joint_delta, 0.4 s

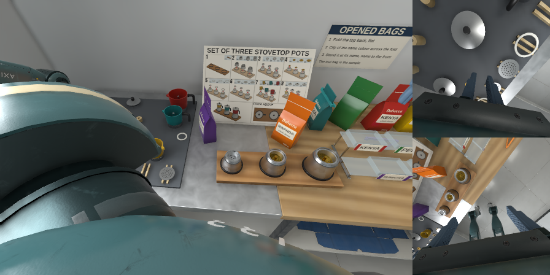R joints 121 17 -99 77 -62 97 -121, 478 -55 376, 0 0 -100, 0 -100 0, 110. L joints 55 127 -98 104 -75 50 -65, 106 625 89, 2 1 -100, -56 -83 -2, 23. Torso joints 390. Base. Head 45 47. Camera 86 56 537, 48 48 -73, 71 -71 0

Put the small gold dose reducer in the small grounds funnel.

R500500500501500499500500 L561476408358561498348500 B500500500
